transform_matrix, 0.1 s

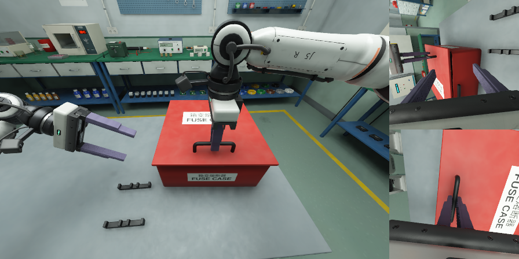R 409 -91 1012, 0 0 -100, 100 -9 0, 12. L 433 179 1006, -5 -85 -52, -8 52 -85, 100. Base. Head -5 42. Camera 153 -7 1308, 74 -7 -67, -9 -100 0
right matrix: 0.086 0.996 0.004 0.409 0.996 -0.086 -0.001 -0.091 -0.001 0.005 -1.000 1.012; gripper: 0.012
left matrix: -0.995 -0.083 -0.054 0.433 0.003 0.524 -0.852 0.179 0.099 -0.848 -0.521 1.006; gripper: 0.100
base: 0.000 0.000 0.000
head: -0.088 0.732

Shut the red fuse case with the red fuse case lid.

right matrix: 0.086 0.996 -0.001 0.408 0.996 -0.086 -0.001 -0.090 -0.001 -0.001 -1.000 1.006; gripper: 0.006
